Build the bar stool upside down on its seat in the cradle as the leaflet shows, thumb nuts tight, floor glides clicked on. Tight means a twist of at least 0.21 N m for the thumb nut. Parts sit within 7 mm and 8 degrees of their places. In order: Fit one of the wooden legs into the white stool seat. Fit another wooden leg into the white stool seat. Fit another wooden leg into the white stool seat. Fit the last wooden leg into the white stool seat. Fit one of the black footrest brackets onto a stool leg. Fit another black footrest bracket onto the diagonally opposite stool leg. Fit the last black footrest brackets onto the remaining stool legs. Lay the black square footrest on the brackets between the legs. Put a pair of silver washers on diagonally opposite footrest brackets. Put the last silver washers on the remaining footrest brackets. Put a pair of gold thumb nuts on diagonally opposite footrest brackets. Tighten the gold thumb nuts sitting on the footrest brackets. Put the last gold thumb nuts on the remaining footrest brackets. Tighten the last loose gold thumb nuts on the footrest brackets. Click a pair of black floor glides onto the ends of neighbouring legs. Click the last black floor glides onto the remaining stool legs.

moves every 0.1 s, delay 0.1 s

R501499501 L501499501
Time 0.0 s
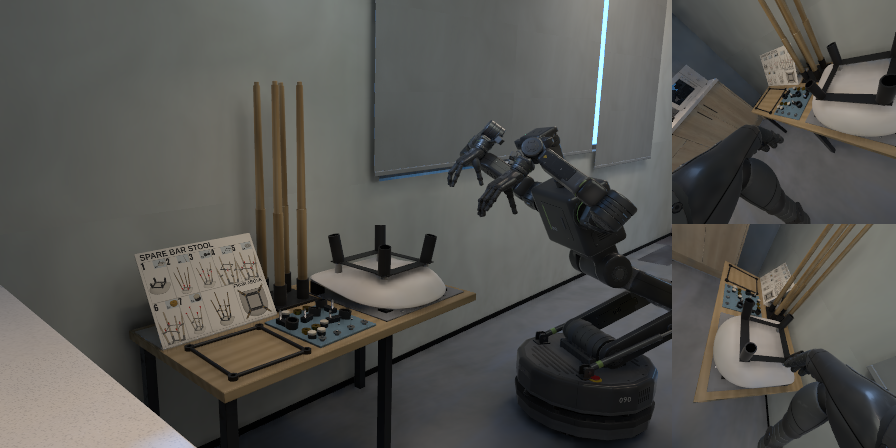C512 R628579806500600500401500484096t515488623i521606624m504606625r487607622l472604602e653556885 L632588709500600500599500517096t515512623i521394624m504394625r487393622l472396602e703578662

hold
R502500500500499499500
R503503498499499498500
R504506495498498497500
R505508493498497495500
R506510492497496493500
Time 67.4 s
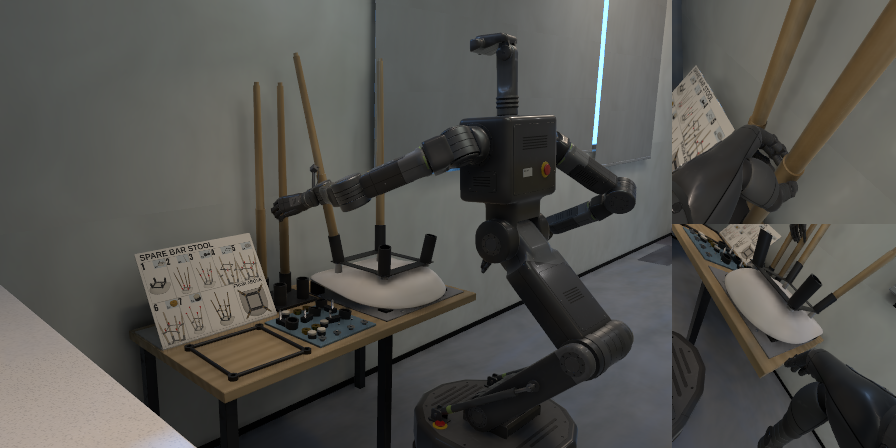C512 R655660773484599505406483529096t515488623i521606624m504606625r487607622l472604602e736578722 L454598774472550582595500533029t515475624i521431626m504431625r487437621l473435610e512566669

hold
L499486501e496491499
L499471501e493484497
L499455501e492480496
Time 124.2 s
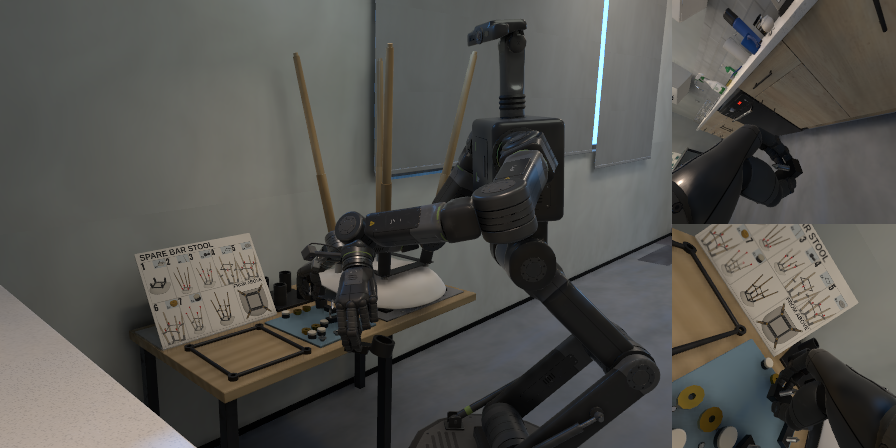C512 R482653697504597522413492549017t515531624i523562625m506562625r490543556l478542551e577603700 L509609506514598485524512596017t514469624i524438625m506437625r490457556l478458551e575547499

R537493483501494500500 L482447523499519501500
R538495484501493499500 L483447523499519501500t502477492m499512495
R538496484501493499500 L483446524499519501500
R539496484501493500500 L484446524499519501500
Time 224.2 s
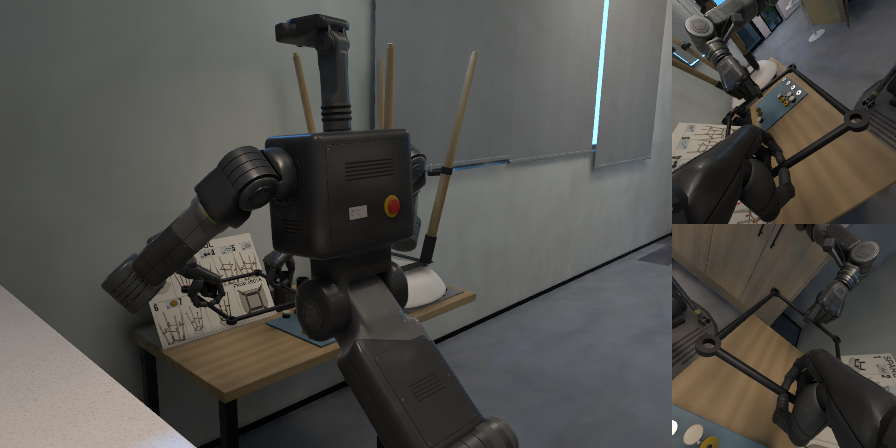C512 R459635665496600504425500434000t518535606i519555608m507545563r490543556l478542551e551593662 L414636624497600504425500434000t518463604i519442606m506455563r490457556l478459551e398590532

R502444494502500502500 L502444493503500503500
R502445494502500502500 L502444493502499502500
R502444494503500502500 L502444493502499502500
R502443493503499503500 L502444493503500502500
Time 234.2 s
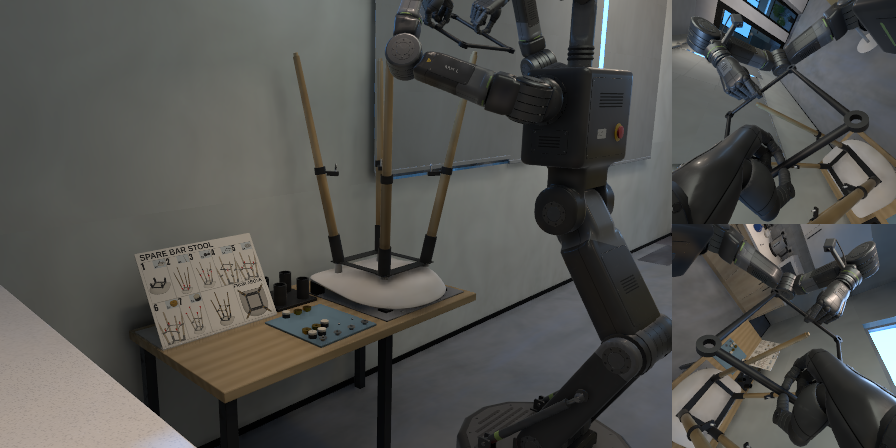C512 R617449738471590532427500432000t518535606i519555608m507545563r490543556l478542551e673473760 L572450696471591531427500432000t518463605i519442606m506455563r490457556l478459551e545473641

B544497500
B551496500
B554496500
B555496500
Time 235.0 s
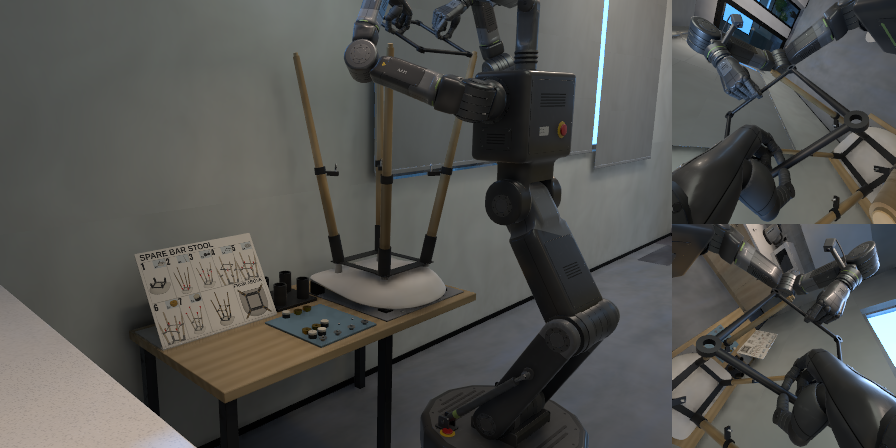C512 R591450771472591531427500432000t518535606i519555608m507545563r490543556l478542551e649473791 L546451730472591531426500432000t518463605i519442606m506455563r490457556l478459551e520473673

Rt501520489i506477478 B521498500
B511499500
hold
hold
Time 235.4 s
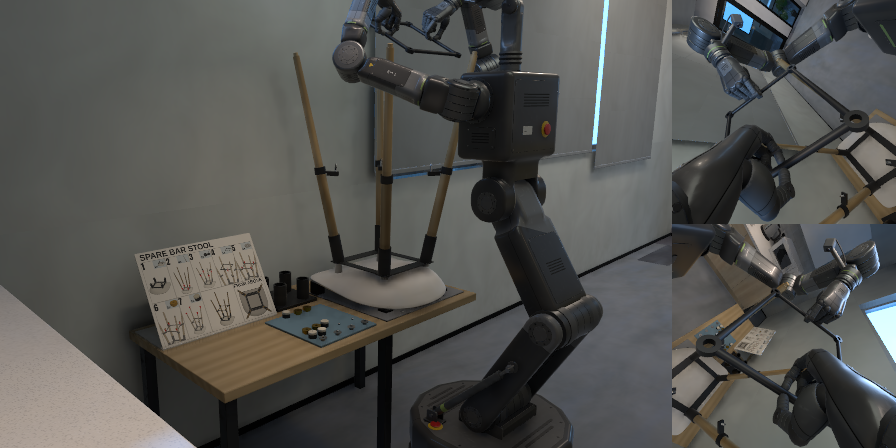C512 R585450779472591531427500432000t517535606i519555608m507545563r490543556l478542551e643473799 L540450738472591531426500432000t518463605i519442606m506455563r490457556l478459551e514473681

hold
hold
hold
hold
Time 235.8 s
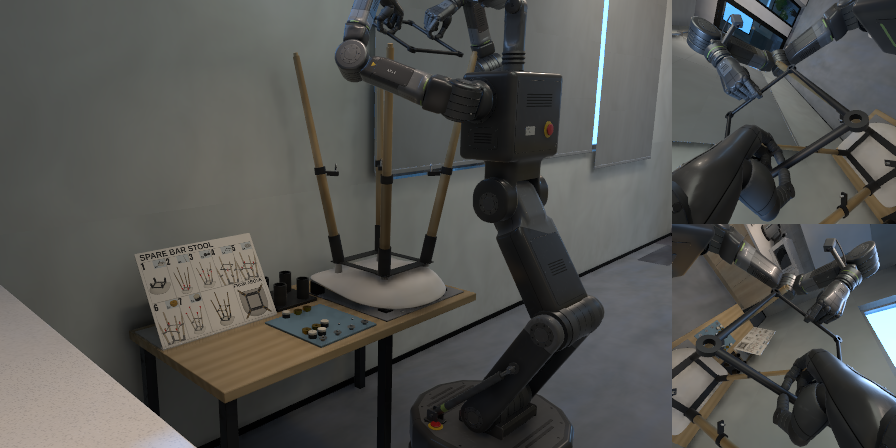C512 R586449778471590532427500432000t517535606i519555608m507545563r490543556l478542551e643473799 L541450736471591531426500432000t518463605i519442606m506455563r490457556l478459551e514473681

hold
hold
hold
hold
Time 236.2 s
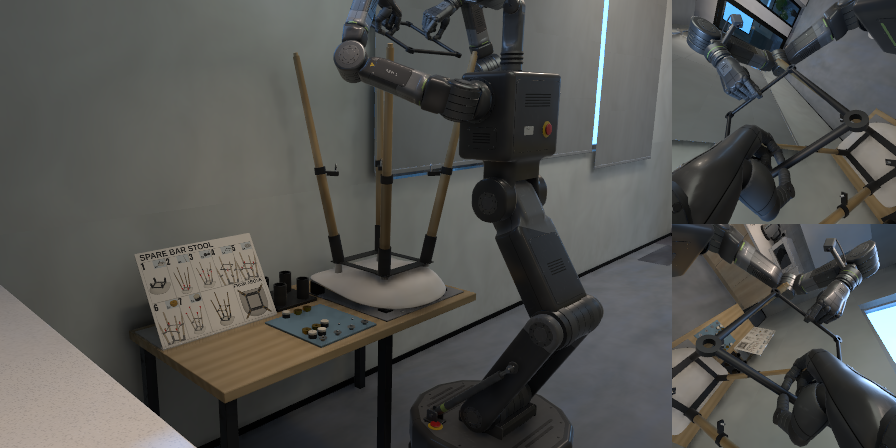C512 R585450779471591531427500432000t517535606i519555608m507545563r490543556l478542551e643473799 L540450737471591531426500432000t518463605i519442606m506455563r490457556l478459551e514473681

R495511506499500498500e508507505 L495511506498500499500e495506493
R488525514497500497500e516512509 L489525514497500497500e490512486
R483538522495500496500e522517512 L483538522495500495500e488516481
R481542524494500495500e518519510 L481542524495500495500e490518486
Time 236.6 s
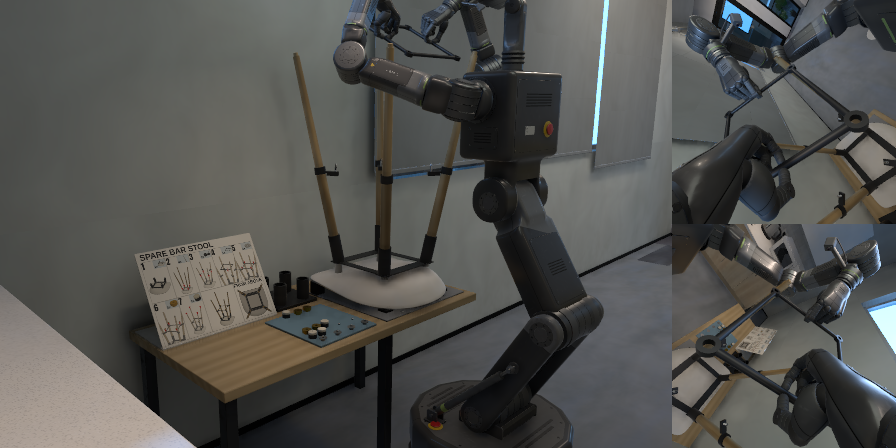C512 R583455781473592530426501432000t517535606i519555608m507545563r490543556l478542551e646475801 L538455739473592529426499432000t518463605i519443606m506455563r490457556l478459551e512475678

R481545525494499495500e508523508 L481545524495500494500e492523495
R482545523494499495500 L482545523495500494500e494527502
R483546522494500495500 L483546522495500495500
R484547520495500495500 L484547519494500495500
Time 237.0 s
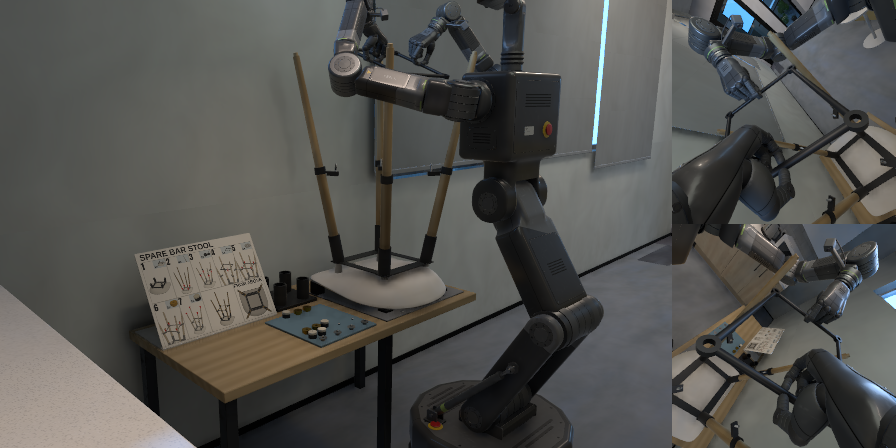C512 R575473791480596522427500432000t517535606i519555608m507545563r490543556l478542551e650484805 L531474749480596521427500432000t518463605i519442606m506455563r490457556l478459551e509484675

R487550517495500494500 L487550516494500495500
R489551513494500495500 L489551513495499495500
R492552509494500495500 L492552509495500495500
R495554506495500495500 L494553506494500494500
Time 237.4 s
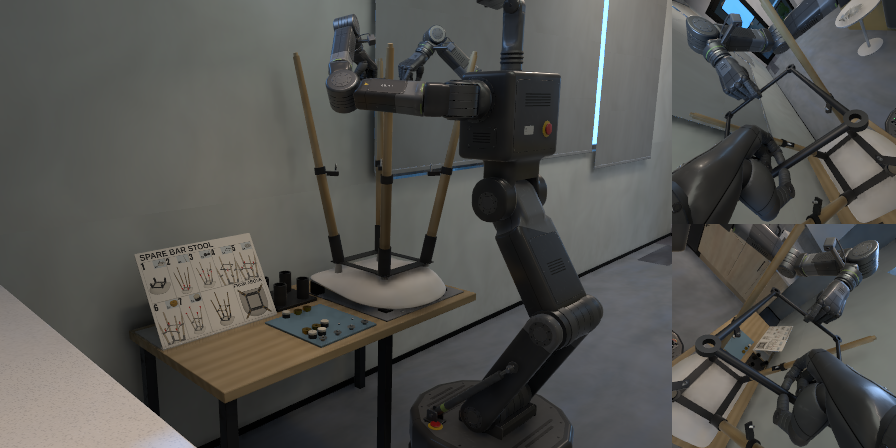C512 R569494798487598514427500432000t517535606i519555608m507545563r490543556l478542551e649496806 L525495756487598513427500432000t518463605i519442606m506455563r490457556l478459551e508495677

R496553505495499495500 L496553504495500494500e499527496
R497554504494499495500 L497554503495499495500
R497554503494500495500e502526498 L497554503495500496500
R497554503495500495500e503524497 L497554503495500496500
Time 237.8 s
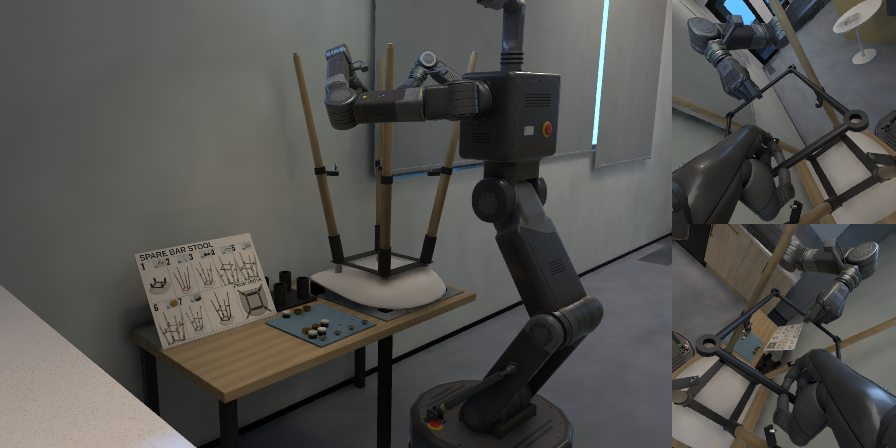C512 R567517801495600506427500432000t517535606i519555608m507545563r490543556l478542551e650508806 L523517759495600505427500432000t518463605i519442606m506455563r490457556l478459551e508507676

R498553502497500496500 L498554502497500496500e505531499
R499554501 L500553500498500498500
R501548499e505529494 L500548499
R502539499500500500500e504524494 L501539499
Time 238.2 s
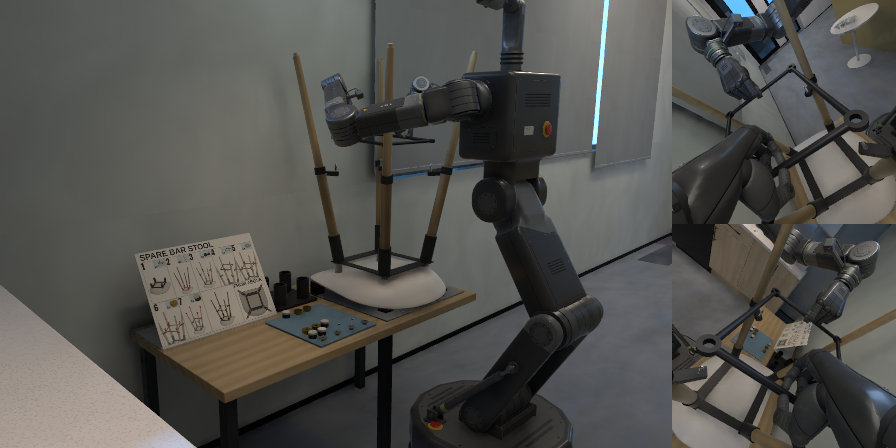C512 R566540802500600500427501432000t517535606i519555608m507545563r490543556l478542551e651519805 L522540760500600500427500432000t518463605i519443606m506455563r490457556l478459551e509520675

R501522498e502513496 L501522498
R501507499
hold
Lt501486494i505519482
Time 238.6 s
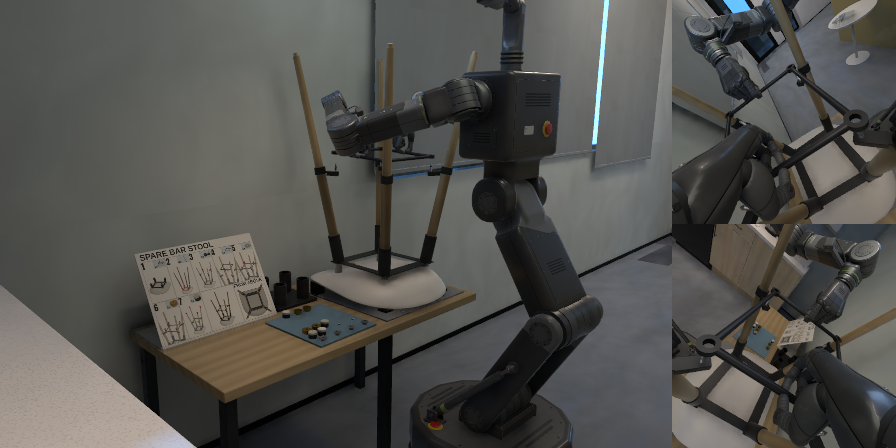C512 R566551802500600500427500432000t517535606i519555608m507545563r490543556l478542551e653525803 L522552760500600499427499432000t518463605i519442606m506455563r490457556l478459551e510525673

hold
R501502500499500499500 L501502500499500498500
R501509500497500497500 L502510499497499496500
R502514499496500496500 L502515499496499496500
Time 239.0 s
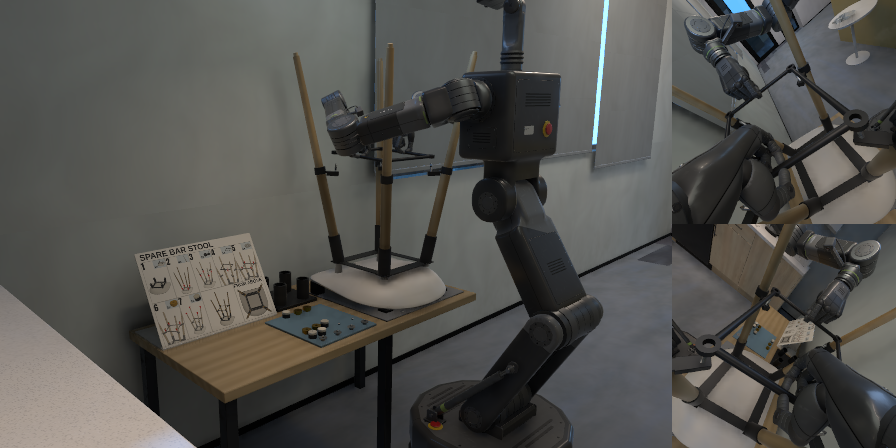C512 R566551802501600500427500432000t517535606i519555608m507545563r490543556l478542551e653525803 L522552760500600499427500432000t518463605i519443606m506455563r490457556l478459551e510525673

R501514499497500497500 L501515499498500497500
R501512498 L501512499
R501511499 L501510499
R501510499 L501510499500500500500
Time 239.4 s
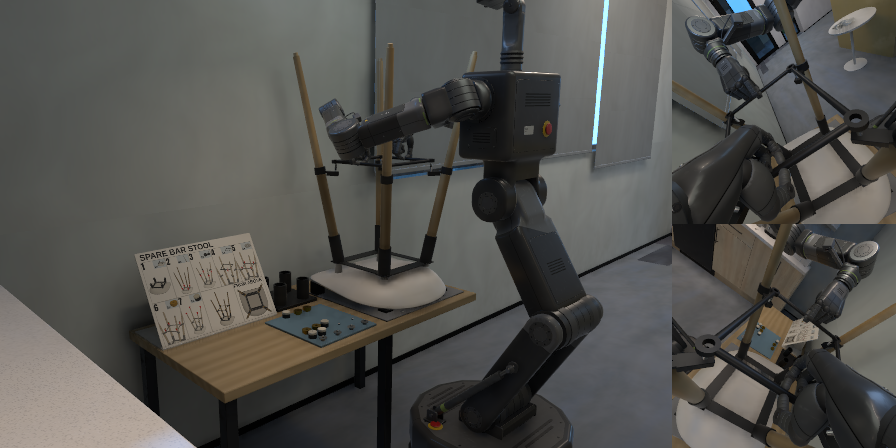C512 R566558802505600496427501432000t517535606i519555608m507545563r490543556l478542551e651527802 L522558760505600495427501432000t518463605i519443606m506455563r490457556l478459551e511528674

R501510499 L501511499
R501511499 L501511499
R501511499 L501511499
R501508499 L501508499
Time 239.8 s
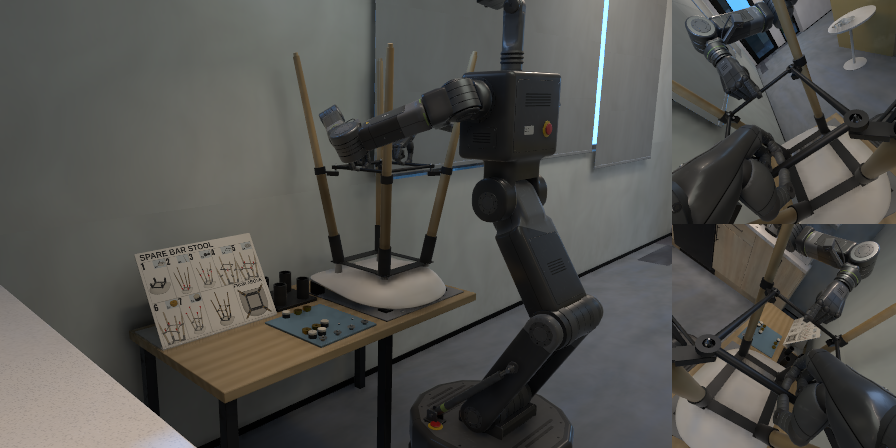C512 R567563802505600496427501432000t517535606i519555608m507545563r490543556l478542551e652530801 L522563760505600495427500432000t518463605i519443606m506455563r490457556l478459551e512530673

hold
hold
R501500499t501515493i504481485 L501501499t501489496i504515488
Rt500505498i501493495 Lt500496499i501506496
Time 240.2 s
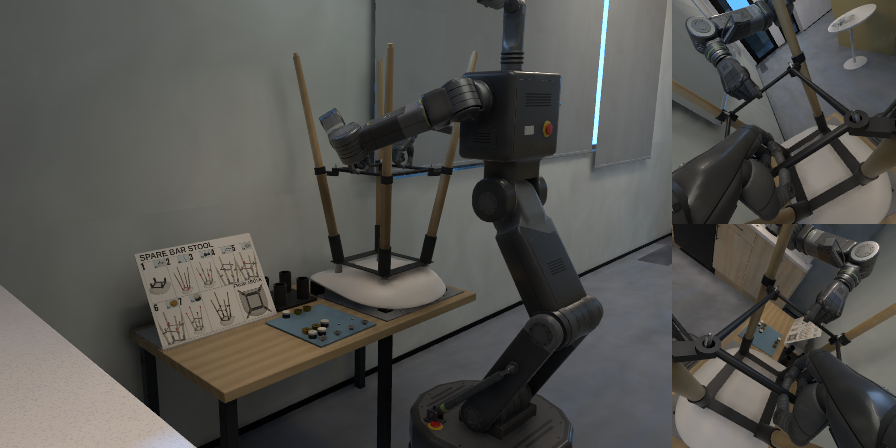C512 R567565802505600496427501432000t517535606i519555608m507545563r490543556l478542551e652531801 L522566760505600495427501432000t518463605i519443606m506455563r490457556l478459551e513531673

Rt500499500i500501500 Lt500501500i500499500
Rt500499500 Lt500501500
Rt500498500i500501500 Lt500502500i500498500
Rt500497500i500502499 Lt500503502i500498500
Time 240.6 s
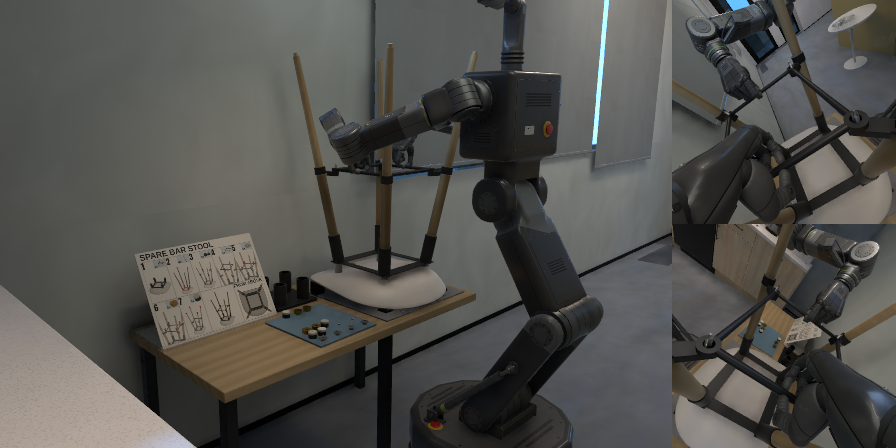C512 R567565802505600496427501432002t517533606i519557608m507545563r490543556l478542551e652531801 L522566759505600496427501432002t518465605i519441606m506455563r490457556l478459551e513531673

Rt500495500i499507499m500500502r500499501l500499501 Lt500506501i499494501m500501502r500501501l500501501
Rt500490501i499513499m500499506r501497503l501497503 Lt500508501i499493501m500501505r500500503l500501504
Rt500493501i499509500r500498506l501497504 L501498499t500505501i499495501m500500506r500502506l500501503
Rt500499500m500500506l501499505 Lt499502500m500500506r500501503l501501506
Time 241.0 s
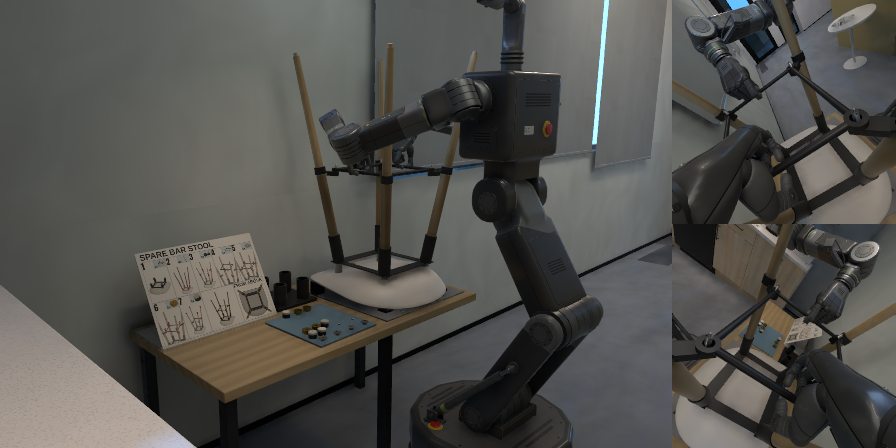C512 R567565802505600496427501432012t517527607i518564607m507544565r490541557l478541552e652531801 L522566760505600495427501432011t518471606i518435606m506456565r490458558l478460553e513531673

R501496499i500500501m499500506r500500503l500500503 L501496499i500499501m500500505r500503504l501501504
R500485499r500500502l501499503 L500487499i500499501m500501505r500502503l501501504
R501472500t499497500i499503500r500500502l500500502 L500476499t500503500i500497500r500501503
R506466500i499504500m500500501r500500502l500500502 L500468498500499500500t500505500i499495500
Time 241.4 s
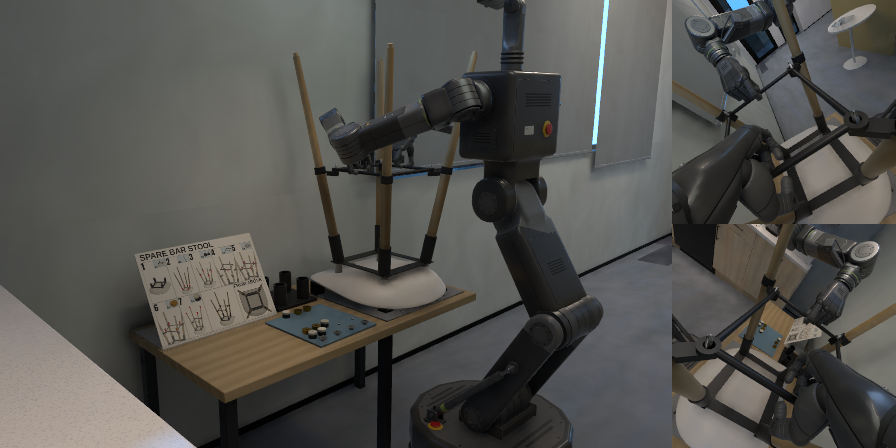C512 R567563802505600496427501432015t517526607i518568608m506544573r490540563l479539557e652530801 L522564759505600495427500432014t517473606i518433608m506456573r490461563l479461559e512531673

R515470501500501500500t500497500r500500502 L499468494500498500500r500499501
R531486504500503500500r500500502l500500501 L494478483501493500500r500499501
R546503507500504500500e547504504 L490492471501488499500
R554517507500505500500e557507501 L487506463502484499500r500500501
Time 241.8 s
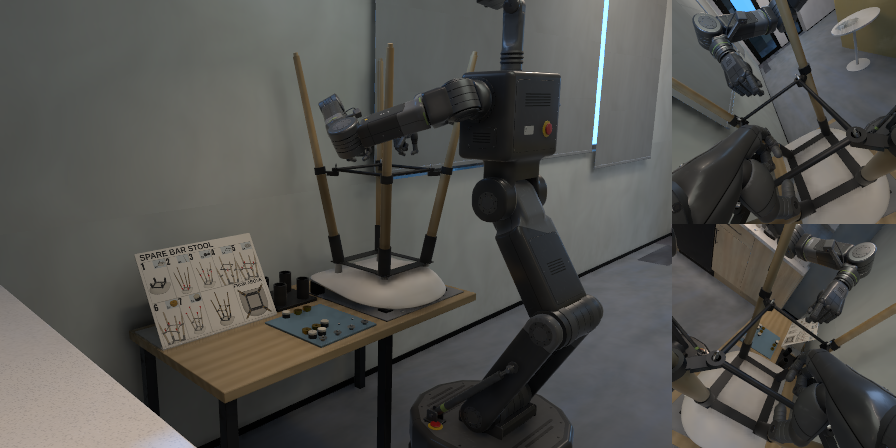C512 R572553803504600496426501433021t517522607i517572608m506544574r490540565l478539559e657527803 L521553757505600496430501429021t517478606i517428608m506456574r490460565l479461560e510527671

R554523506500505500500e558507496 L487515460502483499500e496507444
R550530503500504500500e554507492 L488523462502483499500
R546535500500504499500 L492528466502483499500
R541541496500504499500 L498536471501483500500
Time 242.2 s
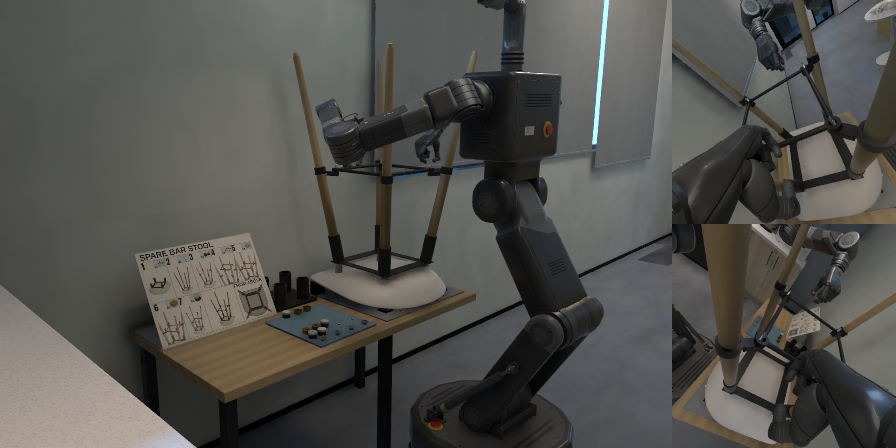C512 R594562805504600496421501438021t517522607i517572608m506544574r490540566l478539559e680529802 L516558742507600500448504415021t517478606i517428608m506456574r490460566l479461560e509529649

R537544493500504499500 L504542476500484500500
R534547488501504499500 L509546482500486500500
R532548486501504498500 L512547485500486500500
R531547483501504498500 L513547486500486500500
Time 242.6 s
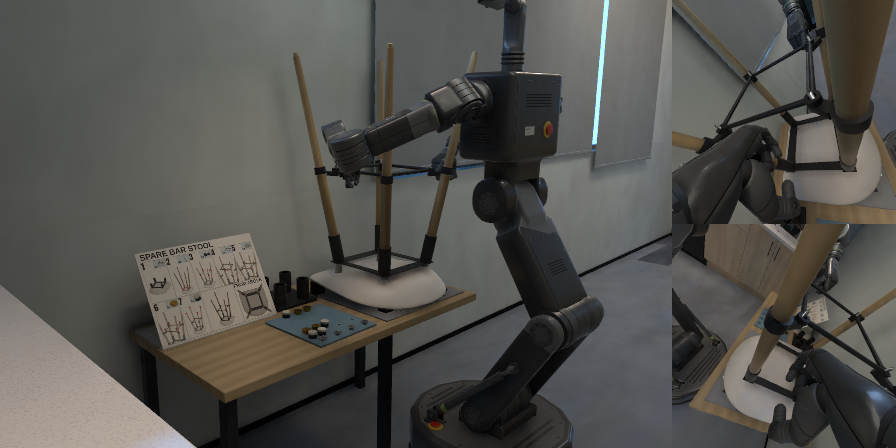C512 R609580803505600497418502443021t517522607i517572608m506544574r490540566l478539559e698531796 L517575732507600503469505405021t517478606i517428608m506456574r490460566l479461560e512533632

R531545483501503499500 L513546486500487500500
R528539483501503499500 L511539487501488501500
R523531486 L509531489501490501500
R514517491 L505518493500494500500
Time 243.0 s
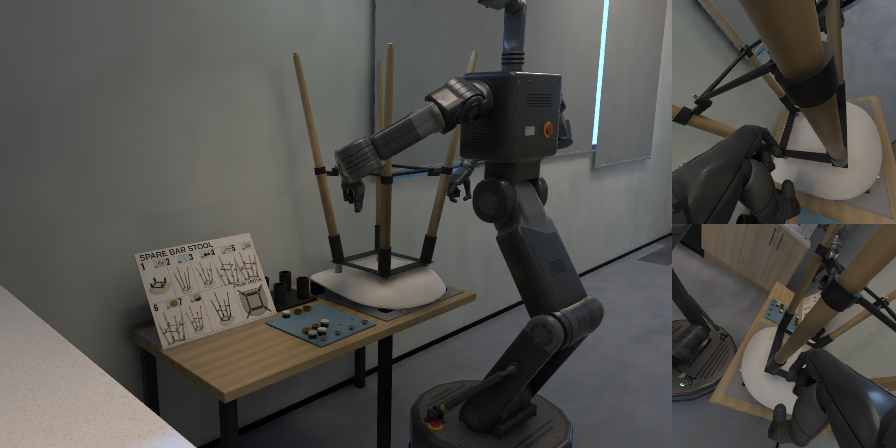C512 R622598796507600498415505447021t517522607i517572608m506544574r490540566l478539559e708531790 L522593727506600504487505401021t517478606i517428608m506456574r490460566l479461560e517538624

R506506496500501500500 L502507497500498500500
R500500500
hold
hold
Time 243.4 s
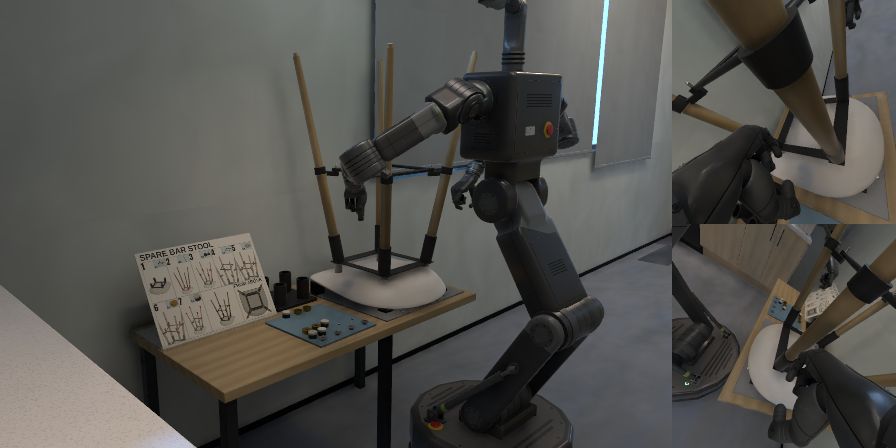C512 R625603794507600498414505448021t517522607i517572608m506544574r490540566l478539559e711530789 L523598725505600505492505400021t517478606i517428608m506456574r490460566l479461560e518539622

hold
L500499500
L499500501
hold
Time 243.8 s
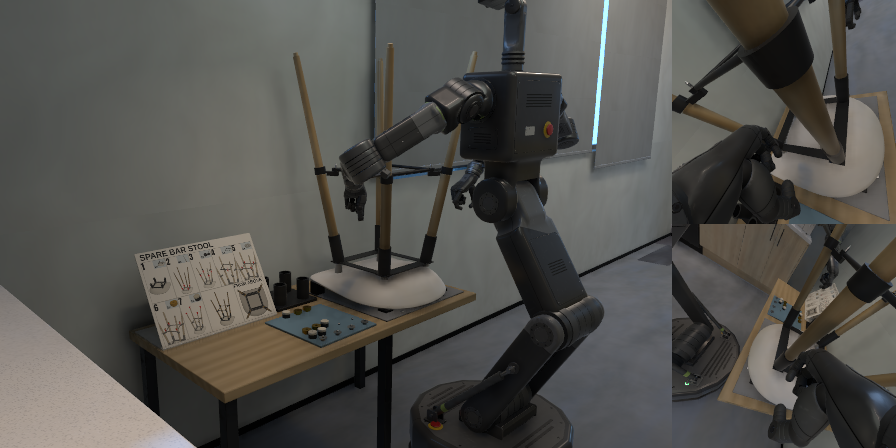C512 R625603794507600498415505448021t517522607i517572608m506544574r490540566l478539559e711531789 L523598725505600505492505400021t517478606i517428608m506456574r490460566l479461560e518539622

hold
hold
Lt500501501i500499502m500500501
Lt501505509i500492511m499499512
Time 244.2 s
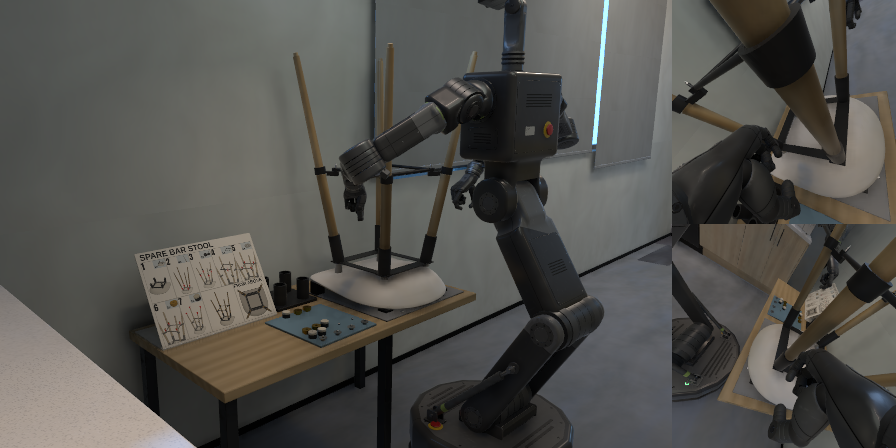C512 R625603794507600498415505448021t517522607i517572608m506544574r490540566l478539559e711531789 L523598726505600505492505400021t517478606i517428608m506456574r490460566l479461560e518539623

Lt501516517i501480517m498491532
Lt501527515i505472513m499463546
Lt497527507i506481505m501441535
Lt498516501i506493500m502456516
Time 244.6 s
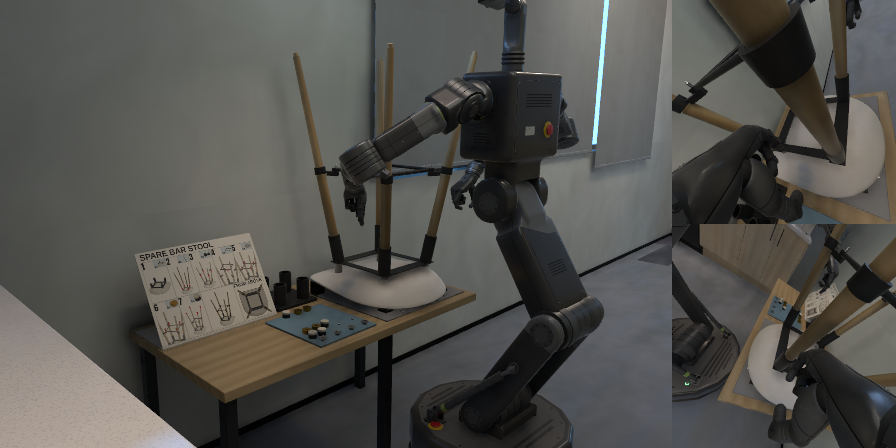C512 R625603794507600498415505448021t517522607i517572608m506544574r490540566l478539559e711531789 L523598726505600505492505400055t518495623i518405625m504445610r490460566l479461560e518539623

Lt498507499i503496499m502473502
hold
Lm500494499
Rt500499501i500501502m500500501
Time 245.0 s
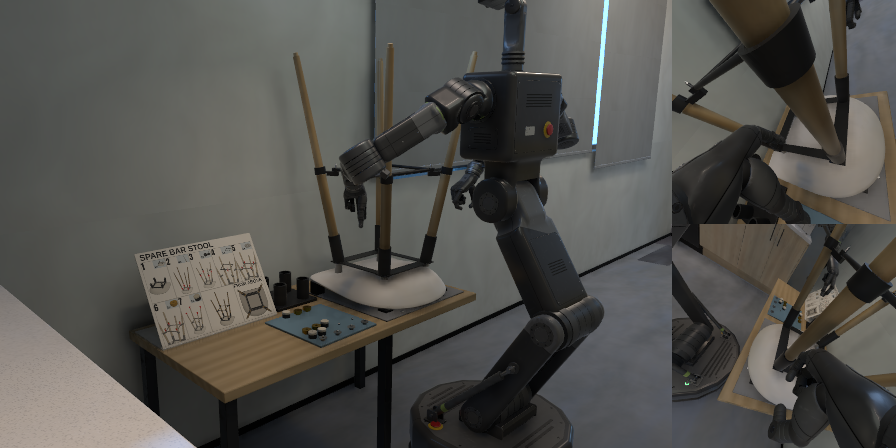C512 R625603794507600498415505448021t517522607i517572608m506544574r490540566l478539559e711531789 L523598726505600505492505400096t516511623i523396625m506395626r490460566l479461560e518539623

Rt501494508i500508510m500501512
Rt502483516i501520516m499509532
Rt499473515i505527513m499537546
Rt500475507i506519505m501559535
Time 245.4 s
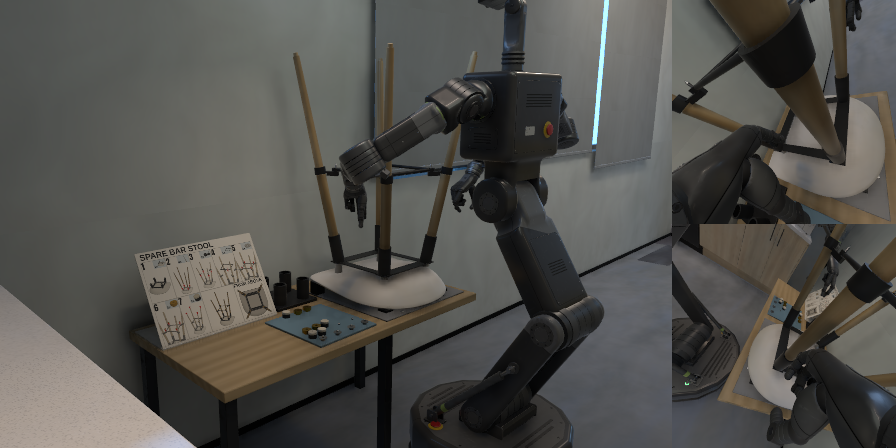C512 R625603794507600498415505448034t518515616i516583620m506544590r490540566l478539559e711531789 L523598726505600505492505400096t515512623i524395624m506393625r490460566l479461560e518539623

Rt498484500i506507500m501544515
Rt498492499i503504499m501527502
hold
hold
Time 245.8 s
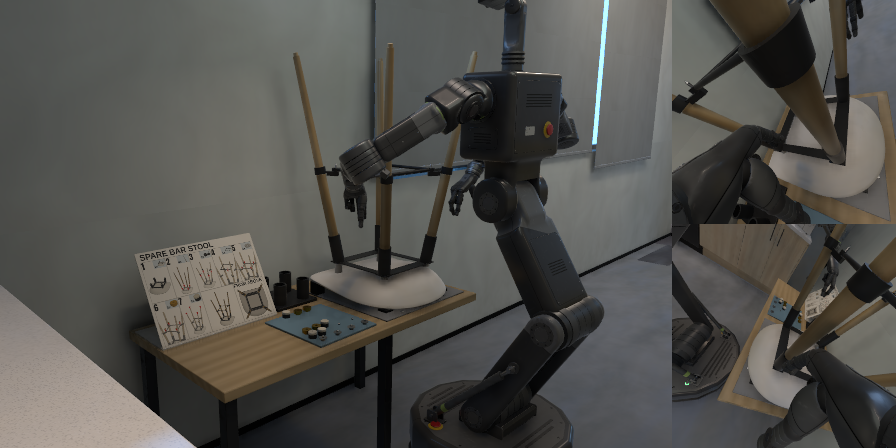C512 R625603794507600498415505448096t516489623i523600626m506601625r490540566l478539559e711531789 L523598726505600505492505400096t515512623i524395624m506393625r490460566l479461560e518539623

hold
B499502498
B495509493
L500499499 B489520486
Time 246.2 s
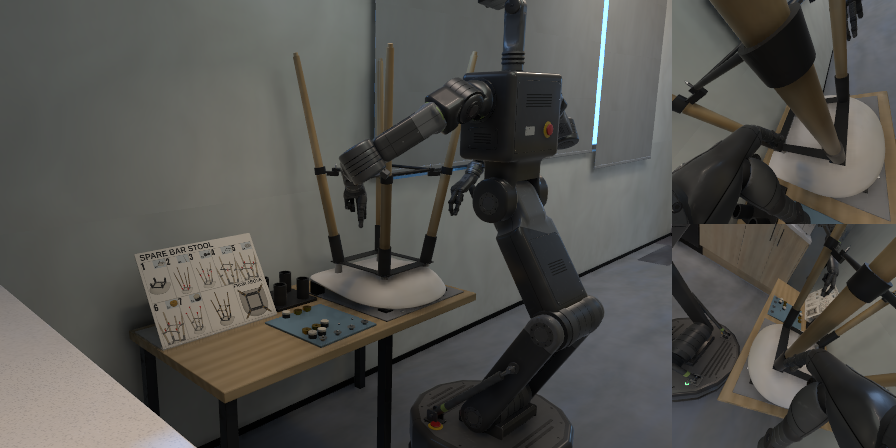C512 R625603794507600498414505448096t515488623i524605624m506606626r490540566l478539559e711531789 L523598726505600505492505400096t515512623i524395624m506393625r490460566l479461560e518539623

B484531478
B480541471
B476548465
B473554461
